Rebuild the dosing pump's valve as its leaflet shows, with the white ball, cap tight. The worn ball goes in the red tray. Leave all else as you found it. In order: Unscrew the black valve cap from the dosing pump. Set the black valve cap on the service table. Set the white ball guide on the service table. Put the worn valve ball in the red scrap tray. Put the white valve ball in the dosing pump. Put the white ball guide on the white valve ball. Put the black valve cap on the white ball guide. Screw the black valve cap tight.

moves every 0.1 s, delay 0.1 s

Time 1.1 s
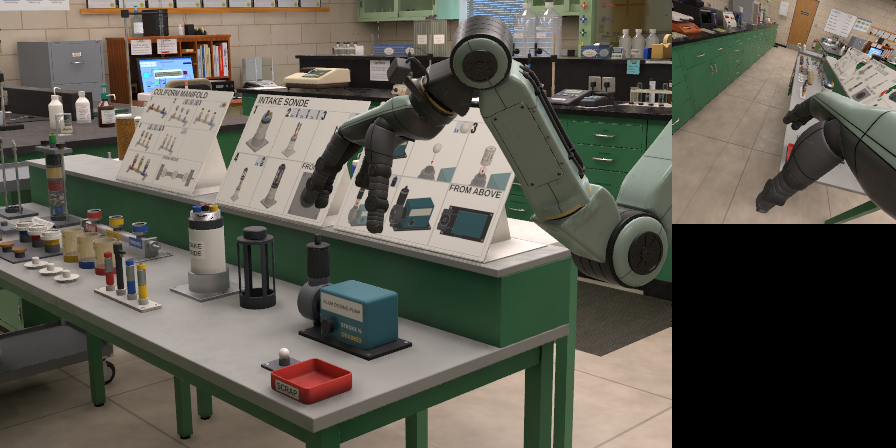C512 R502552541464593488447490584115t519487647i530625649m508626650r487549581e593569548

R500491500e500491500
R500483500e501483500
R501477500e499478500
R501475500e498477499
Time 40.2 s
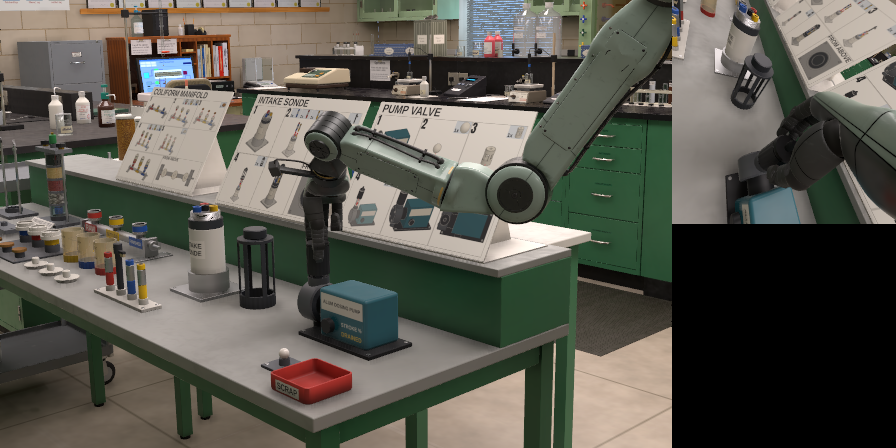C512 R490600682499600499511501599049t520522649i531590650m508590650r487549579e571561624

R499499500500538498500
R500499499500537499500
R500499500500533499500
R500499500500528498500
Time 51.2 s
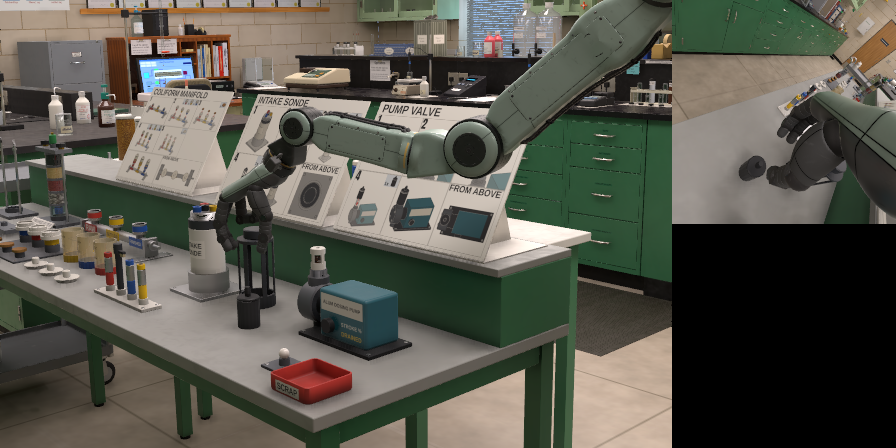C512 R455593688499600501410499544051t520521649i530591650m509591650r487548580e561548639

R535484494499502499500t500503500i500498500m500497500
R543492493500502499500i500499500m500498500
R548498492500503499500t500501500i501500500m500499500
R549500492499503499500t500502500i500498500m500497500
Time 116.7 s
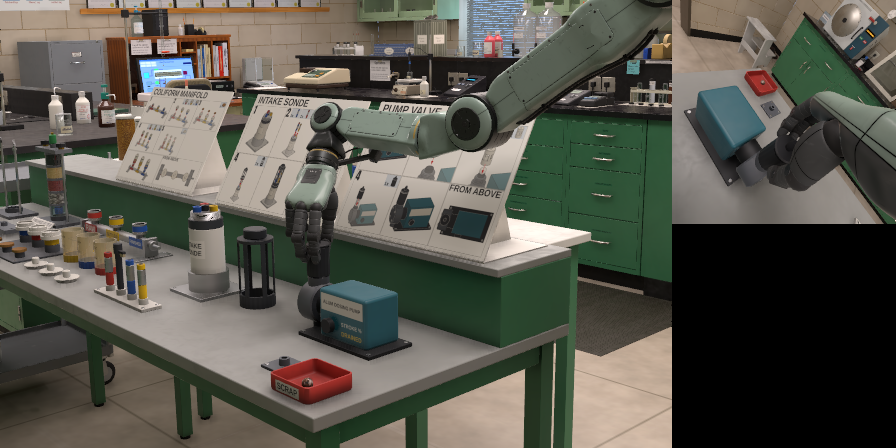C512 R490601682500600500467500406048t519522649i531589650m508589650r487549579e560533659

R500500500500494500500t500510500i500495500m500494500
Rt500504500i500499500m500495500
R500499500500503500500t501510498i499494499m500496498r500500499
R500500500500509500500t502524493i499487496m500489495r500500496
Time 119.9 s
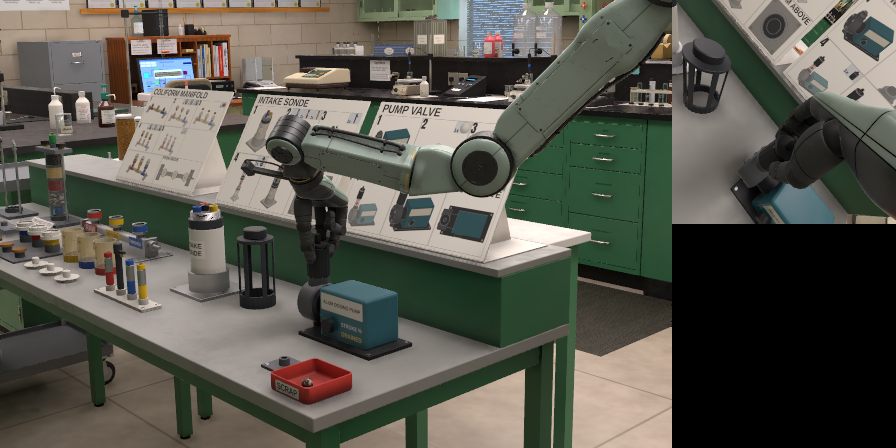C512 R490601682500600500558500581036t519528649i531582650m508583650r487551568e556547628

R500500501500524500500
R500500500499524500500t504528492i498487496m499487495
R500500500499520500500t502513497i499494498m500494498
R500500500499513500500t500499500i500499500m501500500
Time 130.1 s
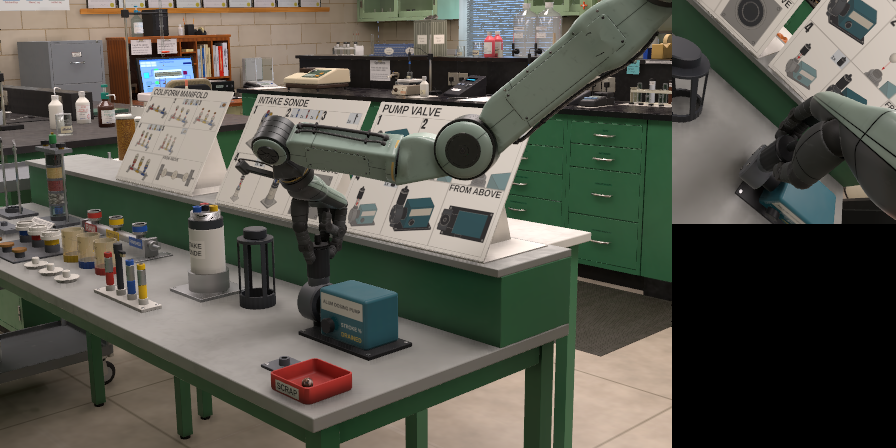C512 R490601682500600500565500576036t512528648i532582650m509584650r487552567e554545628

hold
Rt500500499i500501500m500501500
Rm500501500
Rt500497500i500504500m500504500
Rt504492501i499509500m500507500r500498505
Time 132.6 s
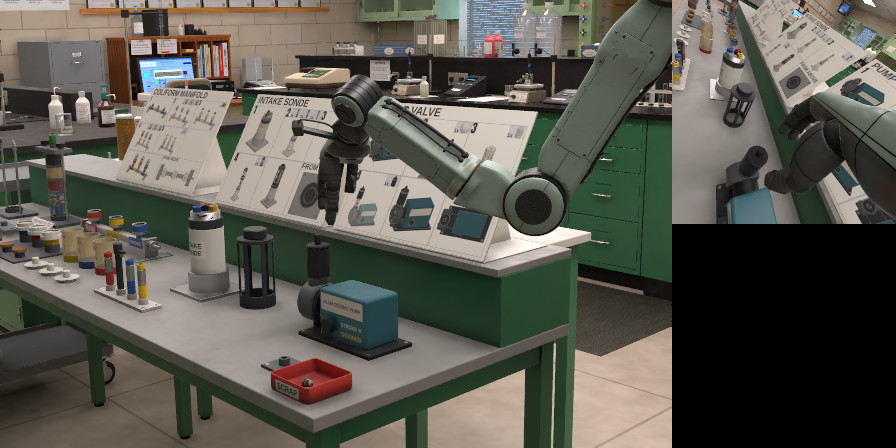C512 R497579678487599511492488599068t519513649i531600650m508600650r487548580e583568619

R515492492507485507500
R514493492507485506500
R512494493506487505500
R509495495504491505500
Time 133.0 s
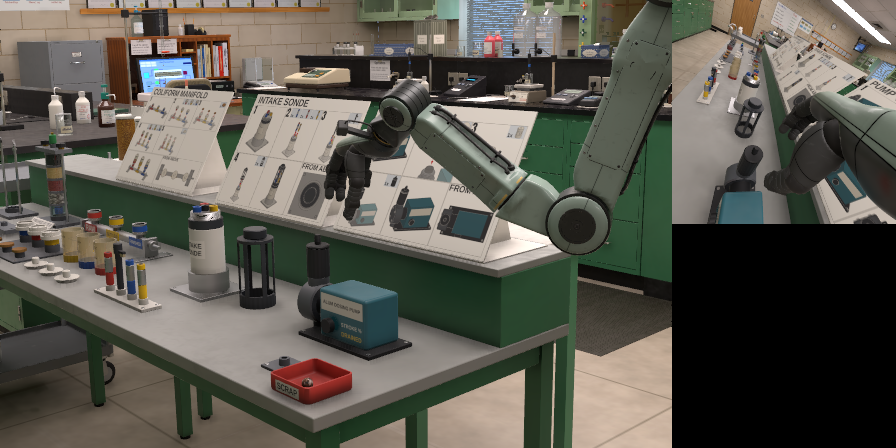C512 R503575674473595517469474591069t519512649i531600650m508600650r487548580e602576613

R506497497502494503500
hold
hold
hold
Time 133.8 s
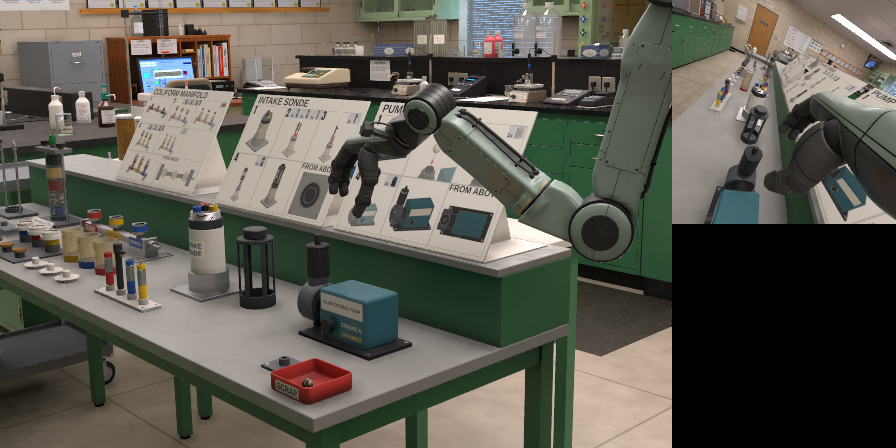C512 R505574673468593518463470588069t519512649i531600650m508600650r487548580e606577612

hold
hold
hold
hold
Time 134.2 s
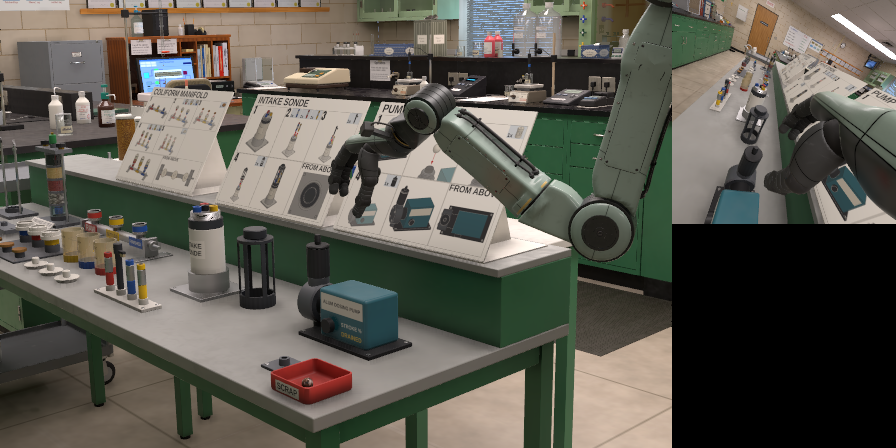C512 R505574673468593518463470588069t519512649i531600650m508600650r487548580e606577612

done
